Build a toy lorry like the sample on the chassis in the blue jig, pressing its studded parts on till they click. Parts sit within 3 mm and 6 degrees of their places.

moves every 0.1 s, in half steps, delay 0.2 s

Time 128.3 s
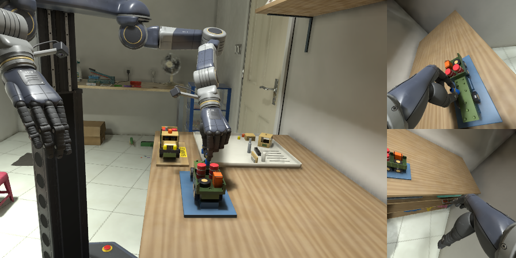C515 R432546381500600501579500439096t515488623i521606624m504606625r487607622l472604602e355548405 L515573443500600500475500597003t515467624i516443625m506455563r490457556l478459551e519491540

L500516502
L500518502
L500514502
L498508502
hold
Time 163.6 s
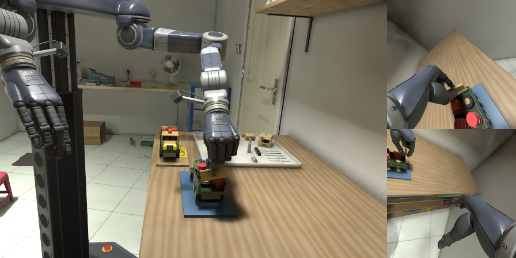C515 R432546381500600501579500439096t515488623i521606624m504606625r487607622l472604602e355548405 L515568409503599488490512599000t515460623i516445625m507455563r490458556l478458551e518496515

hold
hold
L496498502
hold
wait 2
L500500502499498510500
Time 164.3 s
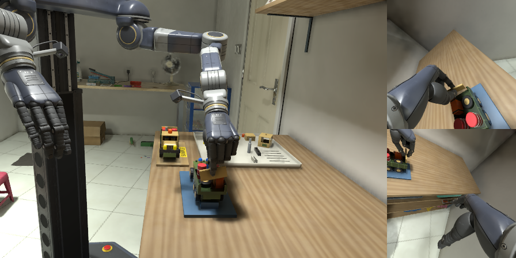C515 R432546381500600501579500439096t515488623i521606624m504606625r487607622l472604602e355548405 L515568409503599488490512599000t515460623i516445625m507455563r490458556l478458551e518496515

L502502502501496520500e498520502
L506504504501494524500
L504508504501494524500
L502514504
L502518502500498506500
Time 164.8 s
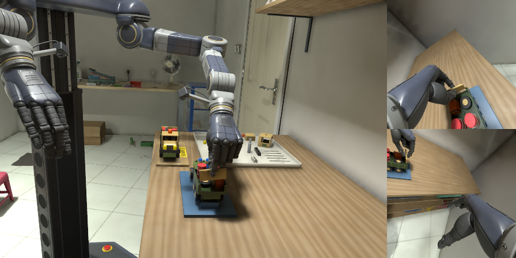C515 R432546381500600501579501439096t515488623i521606624m504606625r487607622l472604602e355548406 L515569409489599488485510598000t515460623i516445625m507455563r490458556l478458551e518499516

L500512502500500502500
hold
hold
L498506502
L498514502
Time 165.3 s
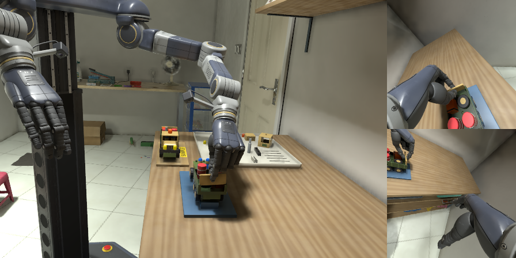C515 R432546381500600501579501439096t515488623i521606624m504606625r487607622l472604602e355548406 L515572409484598488484509598000t515460623i516445625m507455563r490458556l478458551e517504516

L500516504
L500512504
L498506502
L498502502
hold
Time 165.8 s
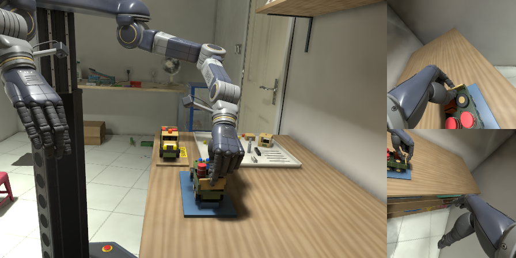C515 R432546381500600501579501439096t515488623i521606624m504606625r487607622l472604602e355548406 L516575409484598488484509598000t515460623i516445625m507455563r490458556l478458551e516506516

hold
Lt501496499i501505498
Lt500499500i500501500
L498496502t500502500i500498500
L498494502t500503500i500497500
L500480502e504482500
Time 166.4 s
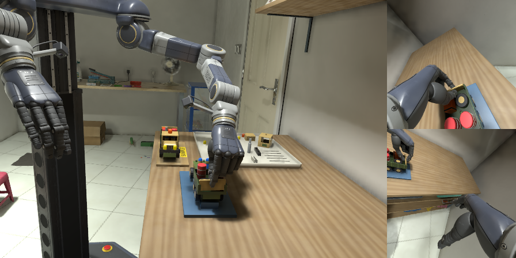C515 R432546381500600501579500439096t515488623i521606624m504606625r487607622l472604602e355548406 L515576409484598488484509598000t515461624i516444625m507455563r490458556l478458551e516507516

L500462504
L498444502t500502500i499498500m500501504r500500503l500501503
L498436502t500502500r500501504
L500446502t500502500i499498500m500501508r500503504l501502506
L500462502m500500505r500501505l500501504
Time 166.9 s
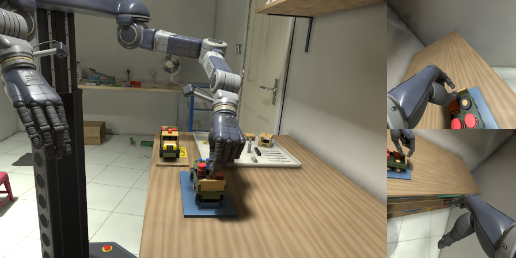C515 R432546381500600501579500439096t515488623i521606624m504606625r487607622l472604602e355548405 L515566409484598488484509598001t515464624i516441625m507456565r490458557l478459552e518501517

L498480502l500500503
Lt500501500m500500502r500500504l500500502
Lm499500502r500500502
Lt500501501r500500502
L502498506t500506500i499495500m500500502r500500502l501500501e500498500
L515500521t500514500i499486500m500500502e501500514
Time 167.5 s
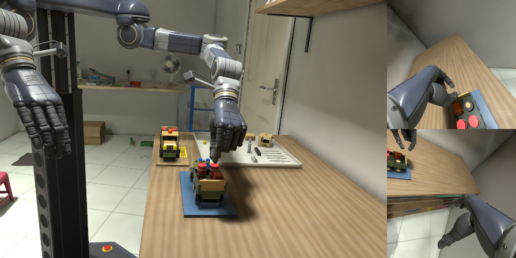C515 R432546381500600501579501439096t515488623i521606624m504606625r487607622l472604602e355548405 L515560409484598488484509598003t515466624i516439625m507456571r490460564l478460558e518497518

L532502538500502498500t500521500i499479500e502508532
L553506561502502496500t500526500i500474500m500500501l500501501e503516548
L568506578502504496500t500522500i500479500e501520562
L574506588502504496500e499518564
L573508594504504496500t500506500e495518564
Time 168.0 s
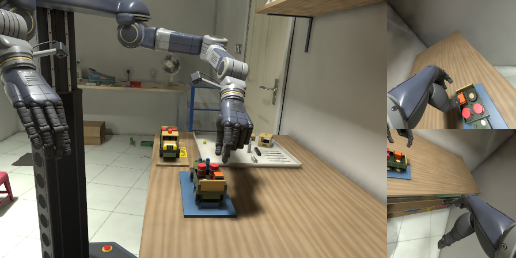C515 R432547381500600501579501439096t515488623i521606624m504606625r487607622l472604602e355548406 L522561417486598489485509598034t515487624i515419625m506456574r490460566l479460559e519498524

L571510598504504496500e491522562
L567508600504504496500e489518558
L563506601504504494500e487514555
L559508603502504494500e485512553
L557508605502504496500e483508551
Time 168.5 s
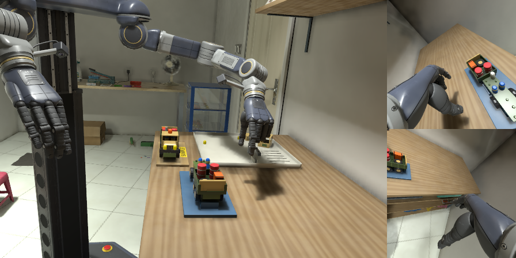C515 R432546381500600501579500439096t515488623i521606624m504606625r487607622l472604602e355548406 L542563442489599493489506599054t515501624i515406625m506456574r490460566l478461560e517503543

L552508607504504496500e484508545
L546506609504504496500e482508543
L542506610504504496500e480504543
L540508612504504494500e480506539
L536508612502506494500e480508535
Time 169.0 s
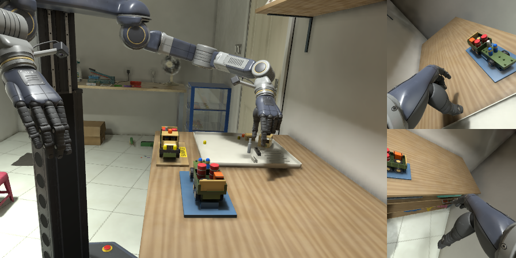C515 R432546381500600501579500439096t515488623i521606624m504606625r487607622l472604602e355548406 L558565472493600495492504600054t515501624i515406625m506456574r490460566l478461560e512506558

L532508614502506496500e478506533
L528510616504504496500e482500529
L524512615504504494500e480500529
L518522609502504494500e485506521
L512552577
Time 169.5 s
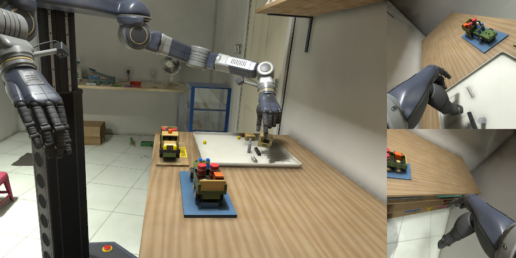C515 R432546381500600501579500439096t515488623i521606624m504606625r487607622l472604602e355548406 L568568503497600498497502600054t515501624i515406625m506456574r490460566l478461560e506507568

L506578542502502498500
L501572516
L498550502
L498524500
hold
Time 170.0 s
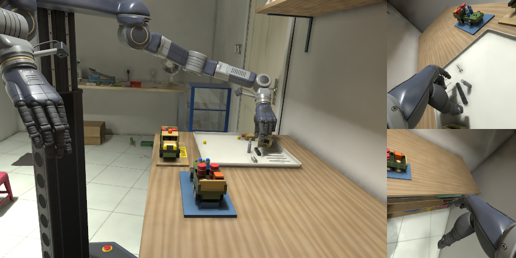C515 R432546382500600501579501439096t515488623i521606624m504606625r487607622l472604602e355548406 L571583521500600499499501600054t515501624i515406625m506456574r490460566l478461560e503514568

hold
hold
L498498500
hold
L498498498
L498496498
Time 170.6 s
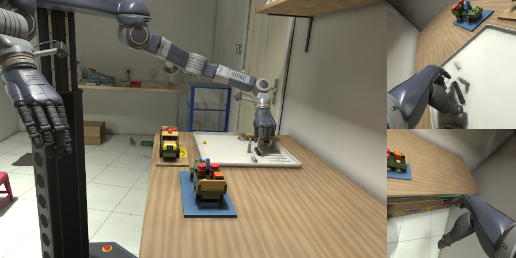C515 R432546381500600501579500439096t515488623i521606624m504606625r487607622l472604602e355548406 L571586521500600500499500600054t515501624i515406625m506456574r490460566l478461560e503516567

hold
hold
hold
L496514500
L496528498
L496530498
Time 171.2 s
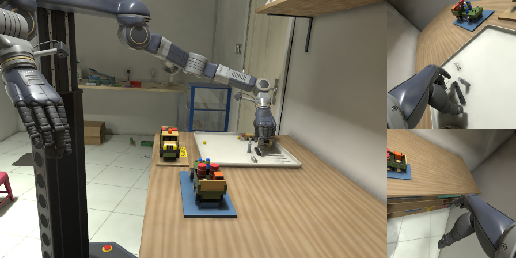C515 R432546381500600501579500439096t515488623i521606624m504606625r487607622l472604602e355548406 L571586521500600500499500600054t515501624i515406625m506456574r490460566l478461560e503516567

L498524500
L498514500
Le504494498
hold
hold
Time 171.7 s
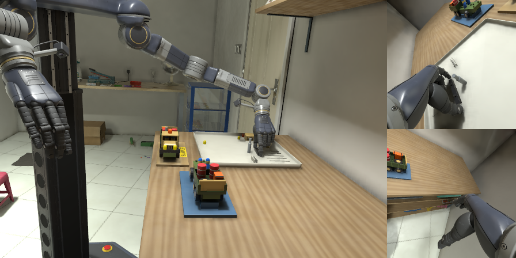C515 R432546381500600501579501439096t515488623i521606624m504606625r487607622l472604602e355548406 L571592521500600500499500600054t515501624i515406625m506456574r490460566l478461560e503519564

Lt500496500i500504500
Lt500495500i500505500
Li500505500
Lt500495500i500505500
Lt500495500i500505500
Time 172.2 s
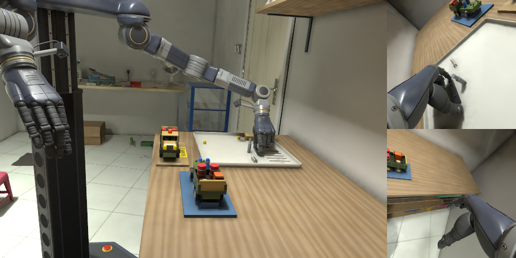C515 R432546381500600501579500439096t515488623i521606624m504606625r487607622l472604602e355548405 L571593521500600500499500600049t515497624i515410625m506456574r490460566l478461560e504518564

Li501506500
Lt501482500i501519500m500500498r500500497l500499498
Lt502468496i503531496m500500497l501500497
L498494502t502464495i503535495m500500497r500500497l501499497
L498474502t502463494i503536493m500500497r500500497l501499498
L498446500m500500497r500500497l501500498
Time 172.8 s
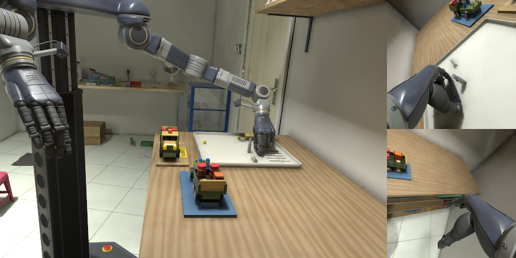C515 R432546381500600501579500439096t515488623i521606624m504606625r487607622l472604602e355548405 L571592521500600500499500600044t515494624i515413626m506456572r490460564l479461557e504518564

L498414498t503464494m500500497r500500497l500500498
L492396492500504502500m500500497r500500497l500500498e501450526
L472410460500520502500e512454509
L450438425500538500500m500500497r500499497l500499498e519470489
L435466404500552500500e519486473
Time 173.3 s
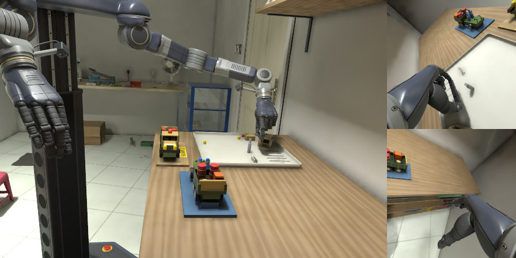C515 R432546382500600501579500439096t515488623i521606624m504606625r487607622l472604602e355548405 L570573519500600500502500600044t515494625i514413625m506456567r490460560l479460554e503510570

L427484400500556500500m500500497l500499498e526496459
L423490402500558500500e526498453
L419492406500558500500m500499498r500499499e527496449
L413492411500558500500e527498445
L408492415500560502500e525502437
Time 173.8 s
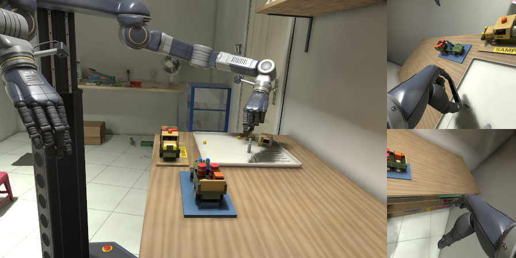C515 R432546381500600501579501439096t515488623i521606624m504606625r487607622l472604602e355548406 L552566493500600500550500586044t515494625i514413625m506456564r490459557l478459552e509506563

L406492419500560502500t502464494r499499499l500499499e524498433
L404492421500560500500e522496429
L400492427498562500500e518496427
L399496435498560502500e514498423
L415524447500550502500
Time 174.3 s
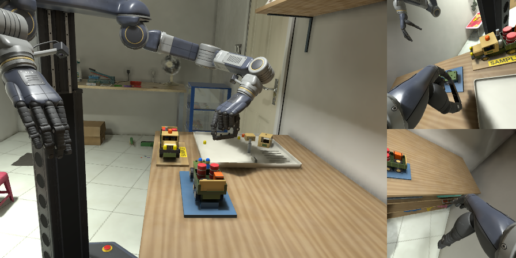C515 R432546381500600501579501439096t515488623i521606624m504606625r487607622l472604602e355548405 L527564470501600500589499545044t515494625i514413625m506455563r490458556l478458551e516505547

L438554463500538500500
L465560482500520500500
L488548495
L498526502
hold
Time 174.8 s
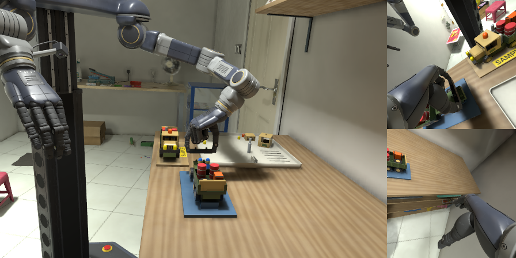C515 R432546381500600501579501439096t515488623i521606624m504606625r487607622l472604602e355548406 L510574459500600501599500511044t515494625i514413625m506455563r490458556l478458551e517509530

hold
L500498502
hold
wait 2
L500500504t501464493r500499500
hold
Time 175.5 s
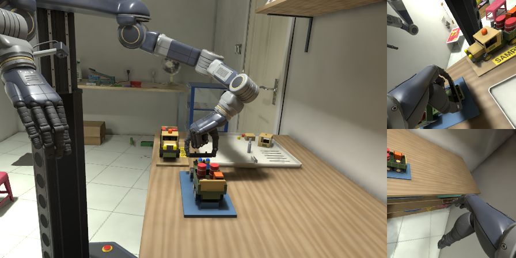C515 R432546381500600501579501439096t515488623i521606624m504606625r487607622l472604602e355548406 L510577459500600500599500512044t515494625i514413625m506455563r490458556l478458551e516511530

hold
hold
hold
L498508504e500500498
L498516504500502502500e498504496
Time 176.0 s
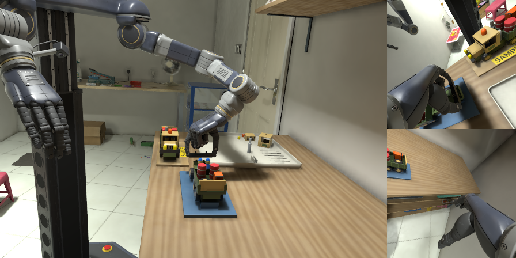C515 R432546381500600501579500439096t515488623i521606624m504606625r487607622l472604602e355548406 L510577459500600500599500512044t514494624i514413625m506455563r490457556l478458551e516511530

L498518504e498504496
L498514502e498504496
L500508502
hold
hold
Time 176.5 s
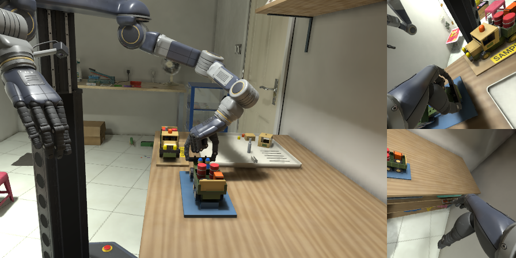C515 R432546381500600501579500439096t515488623i521606624m504606625r487607622l472604602e355548405 L510581460499600500599501511044t513494624i514413625m506455563r490457556l478458551e516512529

L500510496t503460492i505540491
L500518492t504457491i506543490
L500522492t503456490i505544489
L500526492
Lt503456490
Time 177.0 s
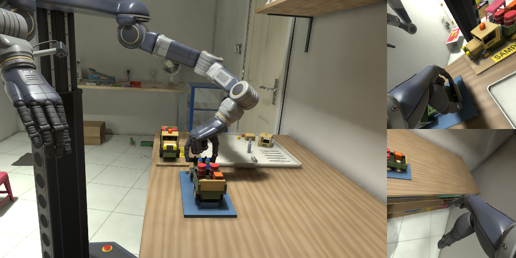C515 R432546382500600500579500439096t515488623i521606624m504606625r487607622l472604602e355548405 L510581459499600500599501511044t515493624i518414626m506455563r490457556l478458551e516513528

hold
L500510500
L500500504
L500498506
L498496506
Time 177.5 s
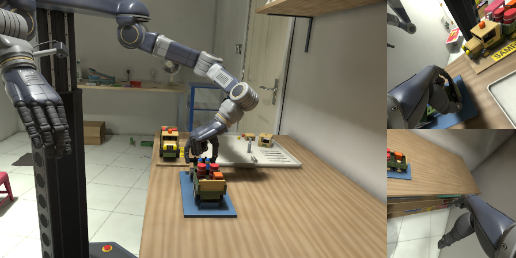C515 R432546381500600501579500439096t515488623i521606624m504606625r487607622l472604602e355548405 L510582459499600500599501510044t515493624i514414625m506455563r490457556l478458551e516514527

L498496504498498500500
hold
hold
hold
L500496502t504466495i504533495
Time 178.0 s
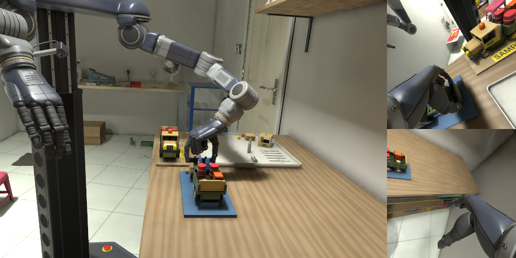C515 R432546381500600501579500439096t515488623i521606624m504606625r487607622l472604602e355548405 L510582459499600499599501511044t513493624i514414625m506455563r490457556l478458551e516514529

Lt501488500i501512500
Lt500501500i500499500
Lt500502500i500498500
L498498502t500502500i499497500
L498494502t501503500i500496500
L498476502t501507500i500493500m500501505r500502503l500502503
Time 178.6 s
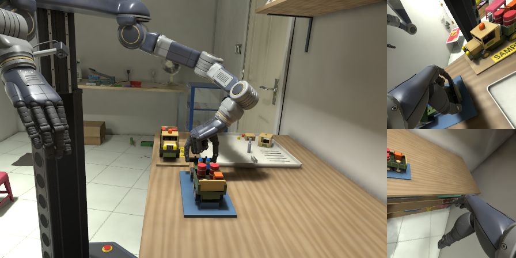C515 R432546381500600501579500439096t515488623i521606624m504606625r487607622l472604602e355548405 L510581459499600499599501511048t513496624i514412625m506455563r490457556l478458551e516513529

L498454502t501505500i501496500m500502507r500501503l501503505e508474502
L498432502t501502500m500502508r500502507l501503505e512460505
L498420502t501498500i501501500m500500506r500500504l501501505
L500432500m500499504r500500503
L500454502r500500502l500500503
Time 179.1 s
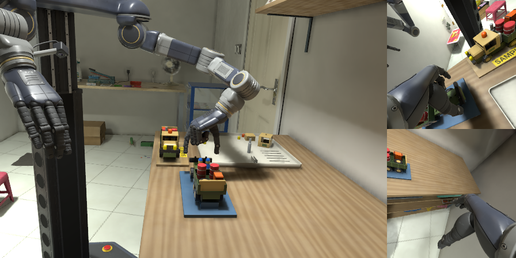C515 R432546381500600501579501439096t515488623i521606624m504606625r487607622l472604602e355548406 L510572459499600499599501511056t514502624i514406625m506457570r490459560l478461555e517508531

L498476502m500500502r500500502
Lr500500502
Lr500500502
Lr500501501
Lr500501501
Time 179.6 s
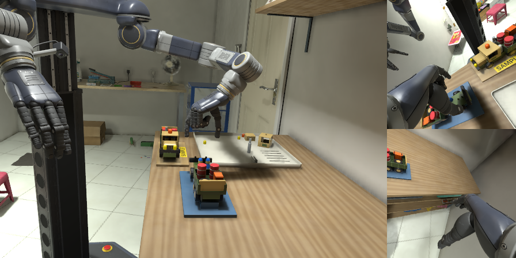C515 R432546381500600501579501439096t515488623i521606624m504606625r487607622l472604602e355548405 L510561459499600499599501511053t515500624i515406625m506457574r490459565l478461559e518504532

hold
L498500502
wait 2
L515502519500490500500t500495500i500504500
L534506538500476500500t500487500i500512500
L555510559500464500500t500487500i500512500e490502570
L570512578500454500500t500488500i500512500e486500581
L575512588500448500500t500489500i500512500e477508587
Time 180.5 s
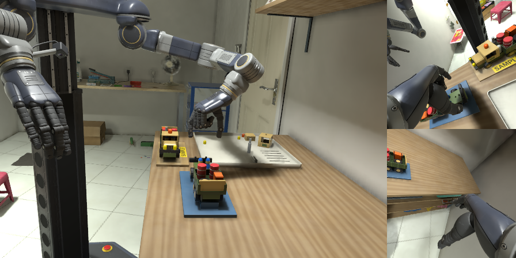C515 R432546381500600501579501439096t515488623i521606624m504606625r487607622l472604602e355548405 L514562463499600500598501520046t515496624i515411625m506457574r490460566l478461559e517505537

L573514594500448500500t500490500i500512500e472510585
L571514596500448498500t500491500i500512500e468506580
L567514600502448498500t500491500i500506500e464506574
L561514603502450500500t500492500i500506500e460510566
L555512605500452500500t501493498i502510497m500500499r500500499e459506562
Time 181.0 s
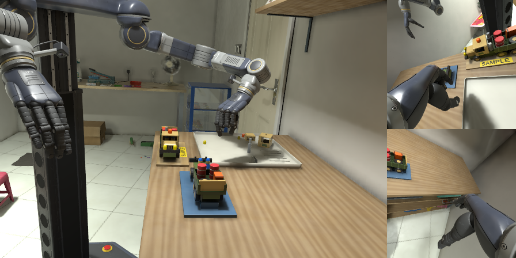C515 R432546381500600501579500439096t515488623i521606624m504606625r487607622l472604602e355548405 L534566487499600499578501562020t515478624i515430626m506457574r490460566l478461559e510506560

L550512607500452500500t500499500i500503500m499500500r500500501e457504558
L546512609500450498500t500492498i501509498m500500499r500500499e459504552
L542512610500450498500t502480494i503518494m500500497r500500497l501499498e455506548
L536512614502452500500t500498500i500502500m500499500r501500500l501500500e456506542
L530512616502452500500t499507502i498490502m500500501r500500501e458506538
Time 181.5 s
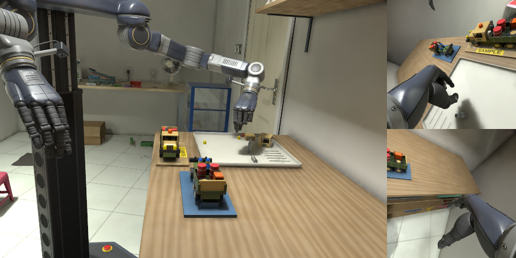C515 R432546381500600501579500439096t515488623i521606624m504606625r487607622l472604602e355548405 L549570516500600499541501591007t515470624i516439625m506457574r490460566l478461559e498508577

L526512616500452498500m500500502e458506536
L520512615500454498500e458504532
L516516613502454500500e463506524
L511534597502460500500e473516513
L506554572500472500500e484528499
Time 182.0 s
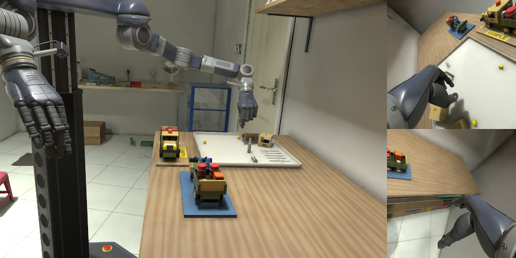C515 R432546381500600501579500439096t515488623i521606624m504606625r487607622l472604602e355548405 L557574548500600499496501600008t515470624i515436625m506456574r490460566l479461559e486510588

L502556540500484500500e496528492
L499544514e503518490
L498524502
L498506498502500498500
hold
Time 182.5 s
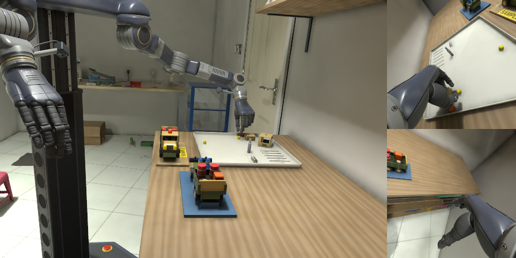C515 R432546382500600501579501439096t515488623i521606624m504606625r487607622l472604602e355548405 L559586565499600499473501596009t515470624i515436625m506456574r490460566l479461559e482515588

hold
hold
hold
L498496500
L498496498
L498496498
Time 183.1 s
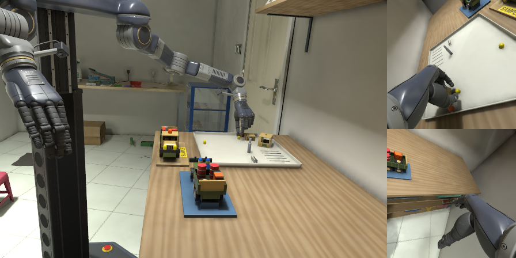C515 R432546381500600501579500439096t515488623i521606624m504606625r487607622l472604602e355548406 L559587564500600500473500596009t515470624i515436625m506456574r490460566l479461559e482516588

hold
hold
L498510500
L496520500
L496522500
L498518500
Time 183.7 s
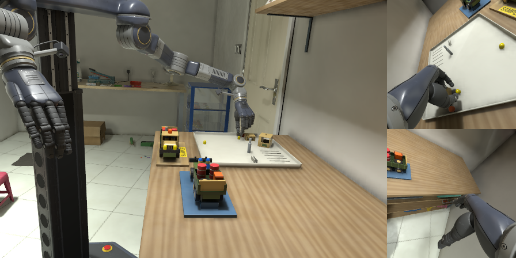C515 R432546381500600501579500439096t515488623i521606624m504606625r487607622l472604602e355548406 L559587564500600500473500596009t515470624i515436625m506456574r490460566l479461559e483516587

L498510500
L498502500
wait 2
Lt500495500i500503500
hold
Li500503500
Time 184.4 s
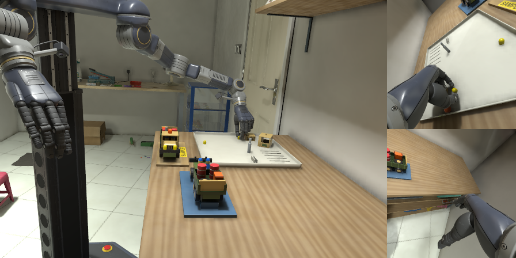C515 R432546381500600501579500439096t515488623i521606624m504606625r487607622l472604602e355548406 L559592564500600500473500596009t515470624i515436625m506456574r490460566l479461559e483518586

Lt500496500i500504500
Lt500496500
Lt500498500i500502500
Lt501496499i501504499
Lt501491497i501509497m500500497r500500497l500500498
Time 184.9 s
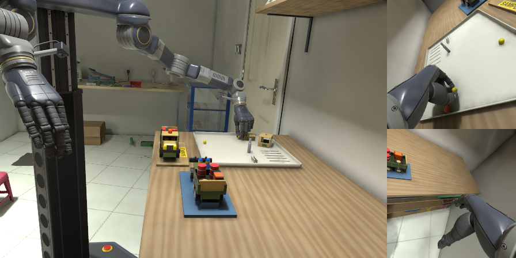C515 R432546381500600501579500439096t515488623i521606624m504606625r487607622l472604602e355548406 L559592564500600500473500596001t515465625i515440626m506457574r490460566l479461559e483518586

Lt501487495i502513495
Lm500500497r500500497l501500497
L498484500t501487496i502513496m500500497r500500497l501499497
L498460500i502512496m500500497
L497432490m500500497r500500497l500500498e489468521
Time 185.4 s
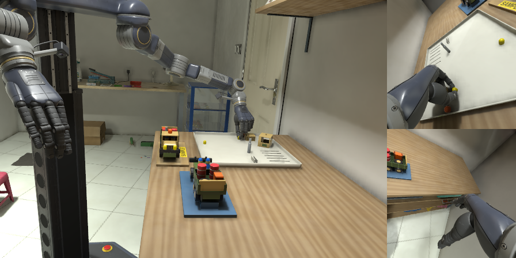C515 R432546381500600501579501439096t515488623i521606624m504606625r487607622l472604602e355548406 L559591564500600500473500596000t515463624i516441625m506456571r490460563l479461557e483518586

L494412470m500500497r500500497l500500498e487458525
L489422439e489466519
L487454403m500500497r500499497l500499498e498482508
L484480381e506494498
L477490373m500500497l500499498e512496495
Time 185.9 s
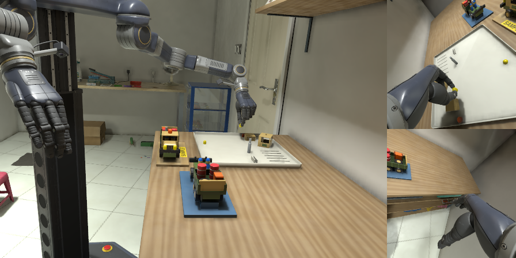C515 R432546382500600500579500439096t515488623i521606624m504606625r487607622l472604602e355548406 L558574554500600500473500596000t515463624i516441625m507456567r490460559l479460553e480510591

L471490374e517498491
L464490378t502488496m500499498r499499499l500499499e521494489
L460490382e527488485
L454490383e531486482
L448490385r500498499e535486478
